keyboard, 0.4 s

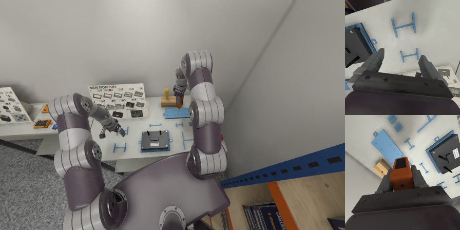R 51 675 569, -1 100 -1, -42 -1 -91, 46. L -383 787 372, 0 100 0, -94 0 34, 94. Base. Camera 933, 0 84 55, 100 0 0

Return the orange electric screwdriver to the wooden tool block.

R> d27 r3 w39 q16 x10
